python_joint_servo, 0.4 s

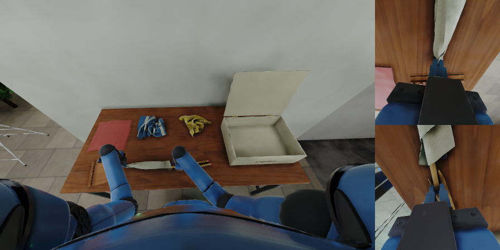R joints -39 5 90 0 -95 -47, 381 31 32, 0 0 -100, 100 -7 0, 13. L joints 31 4 90 0 -95 -123, 410 414 28, 0 0 -100, -100 3 0, 3. Torso joints 756. Base. Camera 104 -3 874, 60 -3 -80, -4 -100 0
right.servo_j([-0.684, 0.088, 1.576, 0.004, -1.662, -0.817])
right.gripper.move(0.013)
left.servo_j([0.540, 0.078, 1.575, -0.001, -1.653, -2.143])
left.gripper.move(0.003)
torso.move(0.756)
base.move(0.000, 0.000, 0.000)

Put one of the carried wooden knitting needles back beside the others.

right.servo_j([-0.598, 0.008, 1.669, 0.003, -1.677, -0.909])
right.gripper.move(0.006)
left.servo_j([0.540, 0.078, 1.576, -0.001, -1.652, -2.144])
left.gripper.move(0.000)
